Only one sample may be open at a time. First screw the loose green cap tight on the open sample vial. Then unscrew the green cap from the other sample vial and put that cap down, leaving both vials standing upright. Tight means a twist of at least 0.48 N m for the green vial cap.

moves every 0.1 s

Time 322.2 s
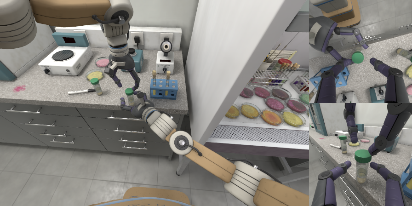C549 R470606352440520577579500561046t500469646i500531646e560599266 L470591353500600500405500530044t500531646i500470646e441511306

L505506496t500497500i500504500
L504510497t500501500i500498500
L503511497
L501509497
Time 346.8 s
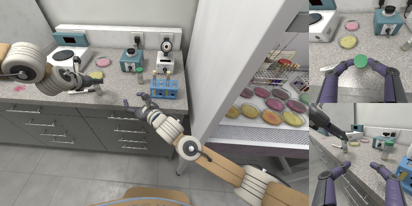C549 R475603347440520577579500561047t500468646i500532647e566601264 L429598368500565576600500500029t500524646i500478647e384524295

L501491499
L503484498
L514481495500503500500
L527481491500507500500
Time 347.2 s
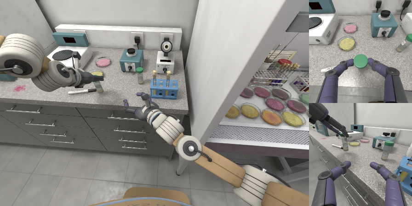C549 R475603347440520577579500561047t500468646i500532647e566601264 L432592367503565576600500497029t500524646i500478647e384521295

L540488488500510501500e518489510
L550496485500512501500e524492514
L554500483500513500500e526495515
L552501483500513500500
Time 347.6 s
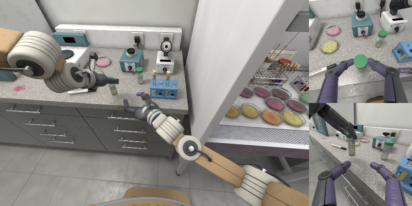C549 R475603347440520577579500561047t500468646i500532647e566601264 L453591361515565575598500480029t500524646i500478647e393517300

L545501485500512500500
L536502488500509500500
L523506492500506499500
L511511496
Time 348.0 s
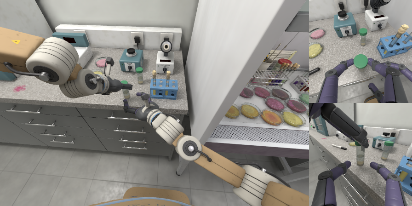C549 R475603347440520577579500561047t500468646i500532647e565601264 L465593357524565573595500469029t500524646i500478647e401518304

L503512498
L501510498
L501505498
Lt500492498i500511497
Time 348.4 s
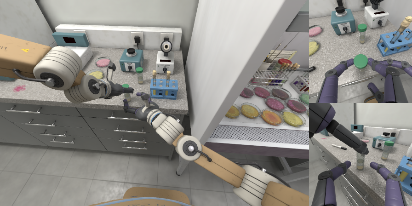C549 R475603347440520577579500561047t500468646i500532647e566601264 L466597357524565572595500469029t500524646i500478647e401522305

L501499499t500497499i500504499
Lt500501500i500499500
Lt500503500i500497500
Lt500505500i500495500
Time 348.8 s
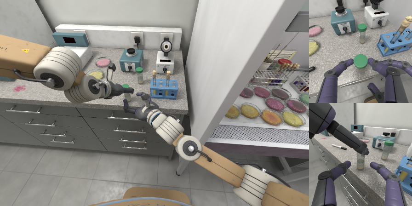C549 R475603347440520577579500561047t500468646i500532647e566601264 L466598357524565572595500469034t500526646i500475647e401522305

Lt500508500i500491500
Lt500505500i500493500
Lt500502500i500496500
hold
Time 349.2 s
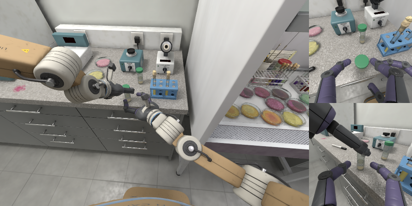C549 R475603347440520577579500561047t500468646i500532647e566601264 L466597357524565572595500469047t500532646i500468647e401522305

hold
L501492497
L501485496499499500500
L500480496495495496500
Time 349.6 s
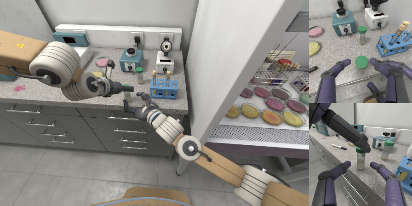C549 R475603347440520577579500561047t500468646i500532647e566601264 L466594357524565572595499470047t500532646i500468647e401520305

L501480497490489491500
L501485499483480485500
L502491501478473481500
L502494501476468481500e514491502
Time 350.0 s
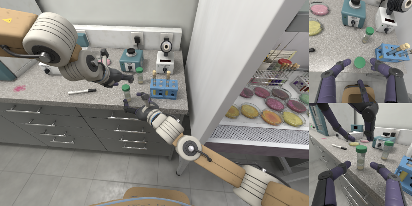C548 R475603347440520577579500561047t500468646i500532647e566601264 L466589357520578560596472505047t500532646i500468647e403514304

L502496501475465482500e517493504
L502496501476464484500e519496505
L502495502477462486500
L502496502478461488500
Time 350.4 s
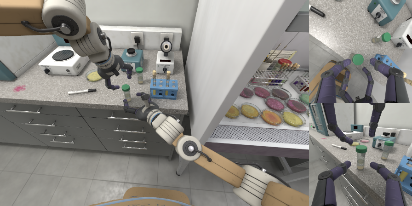C549 R475603347440520577579500561047t500468646i500532647e565601264 L466588357512591539570465562047t500532646i500468647e411512305

L502497501479461491500e532497506
L502497501479459494500e541491503
L502496502481459496500e548490501
L502496502483459499500e554497499
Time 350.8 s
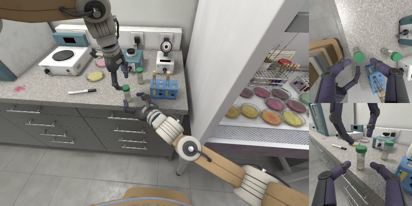C549 R475603347440520577579500561047t500468646i500532647e565601264 L466588358505599514518485597047t500532646i500468647e426509307

L501496502484462501500e559508499
L502496501488471501500e553513498
L502497500493482501500e539512497
L501498498497492501500
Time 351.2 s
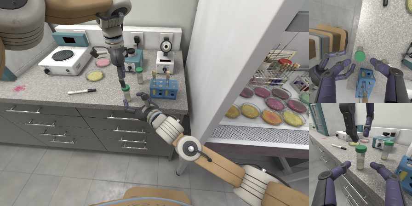C549 R475603347440520577579500561047t500468646i500532647e565601264 L466587358500600499481501598047t500532646i500468647e445512306

L500498498
hold
hold
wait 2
L499499497
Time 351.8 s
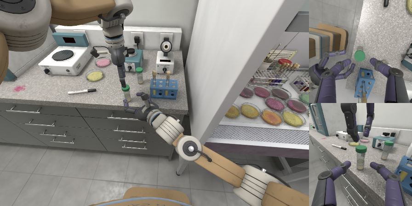C549 R475603347440520577579500561047t500468646i500532647e565601264 L466587359500600499481501598047t500532646i500468647e447513305

L498499496
hold
hold
hold
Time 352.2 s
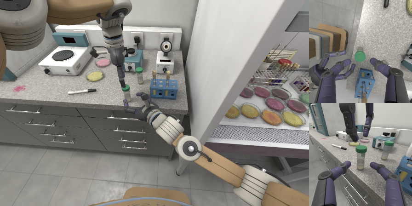C549 R475603347440520577579500561047t500468646i500532647e565601264 L466587358500600499481501598047t500532646i500468647e446512306

R498499502 L500505497t500498500i500504499
R494500506t500501500 L500511497t500494499i500509498
R491502510t500505499i500493499e491492511 L499517497t500498500i500504499
R489502512t500503500i500497500e489491512 L499518497i500499500
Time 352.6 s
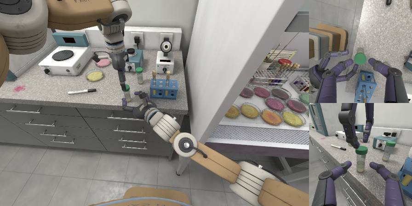C549 R472604351440520577579500561042t500471646i500529646e563600266 L466593358500600499481501598038t500529646i500474646e444514307

R489502513t500506499i500491499 L500516497i500496501
R490502511t500499500i500500501 L500511497i500497501
R492501509t500499500i500501500 L500506497t500501500
R494501507
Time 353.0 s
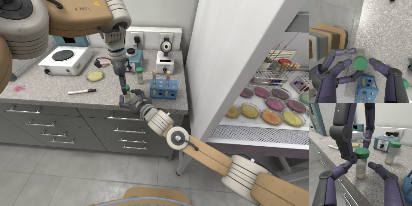C549 R468606356440520577579500561039t500471646i500527647e558597269 L466597358500600499481501598043t500530646i500471647e443517308

Ri500502500
hold
R501498499
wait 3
Rt500505500i500495500 L501498498t500495500i500505500
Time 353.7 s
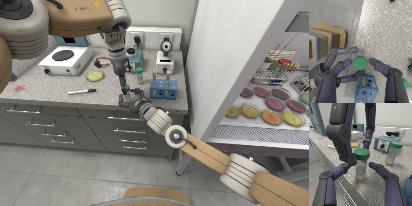C549 R467606357440520577579500561040t500471646i500528647e557596270 L466597358500600499481501598043t500530646i500471647e443517308

R501498500 L503498498
Rt500505500i500495500 L502498498t500495500i500505500
Rt500505500i500495500 Lt500495500i500505500
Rt500504500i500495500 Lt500495500i500505500
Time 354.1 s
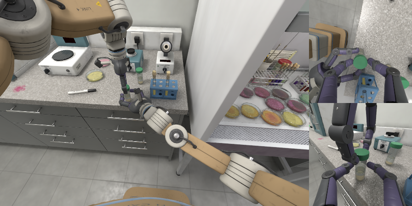C549 R468606357440520577579500561028t500478646i500523647e557596270 L467597358500600499481501598033t500525646i500475647e444517308

Rt500505500i500495500 Lt500496499i500508498
Rt500504499i500494498 Lt500486495i500523491
Rt500514495i500479492 L500499497500498500500t500477490i500535483
Rt500522490i500466483 L500501497500490500500t500474488i500537481
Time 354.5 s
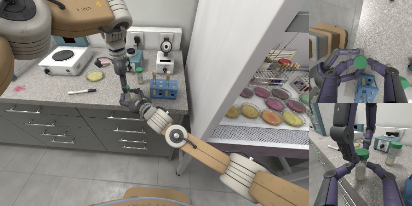C549 R468606357440520577579500561023t500481646i500520646e557596270 L467597358500600499480501598028t500523646i500478646e444517308

R500499498t500525488i500463480 L500503498501481500500t500473488i500538481
Rt500526488i500462479 L500502498501475500500
Rt500524489 L499501497500472500500t500475489e504507501
Ri500460478 L500501498500471500500e504504500
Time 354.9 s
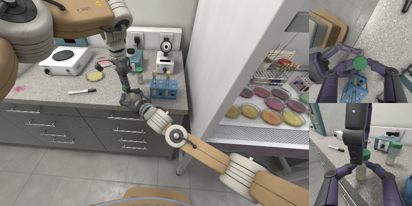C549 R467606357440520577579500562021t500484644i500521647e557596270 L467598358500600500450500586028t500522645i500478646e444519308

R500499498500500500500t500521490i500460478 L500501498500472500500
Ri500459477 L499501498500482500500
L499501498500492500500
hold
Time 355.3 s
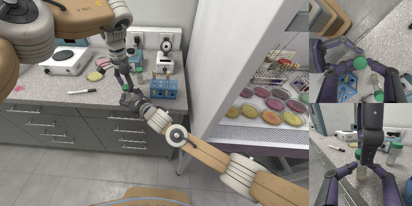C549 R467605357439520577578500562021t500485643i500522648e557596270 L467597358501600500430501571027t500522645i500478646e444519308

hold
L499501498500488501500e502501500
Rt500519492i500458476 L499501498500479501500
L499501497500484500500
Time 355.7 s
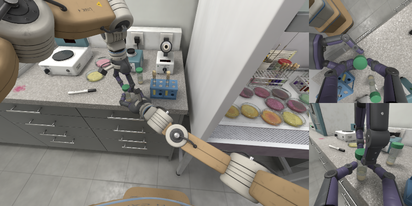C549 R467606357439520577578500562021t500485644i500522648e557596270 L467598358500600500420500560027t500522645i500478646e444519308

hold
Ri500457474 L499501498
hold
hold
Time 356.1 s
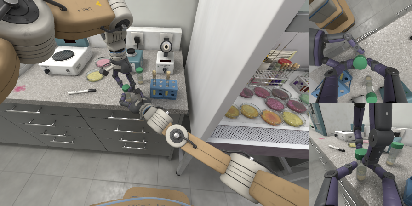C549 R467606357439520577578500562021t500485644i500522648e557596270 L467598358500600500417501556027t500522645i500477646e444519308

L499501498500488500500e501501500
L499501498500479500500
L499501498500484500500
hold
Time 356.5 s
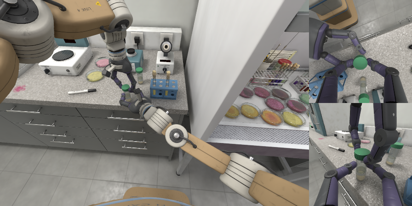C549 R467606357439520577579500562021t500483645i500521647e557596270 L467598358501600500408501540028t500522645i500477646e444519308

hold
R501499499t500519492i500463479 L500500498501486501500t500477490i500535483e501501500
Rt500513495i500473487 L500499498501473501500t500484494i500525490e500500500
Rt500505499i500490497 L500499498500469500500t500494499i500509498
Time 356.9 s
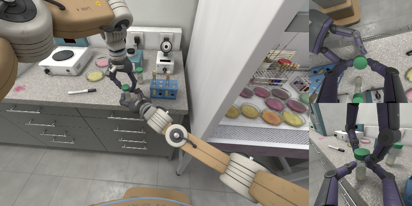C549 R467606357439520577579500562021t500483645i500520647e557596270 L467597358500600500402500521028t500522645i500477646e443519308

R501499499t500499499i500501500 L500499498500469500500t500499500i500501500e502502500
Rt500500499i500501500 L500500498500464500500t500499500i500501500e500500500
L499500498500458500500
L499499498500454500500e501502500
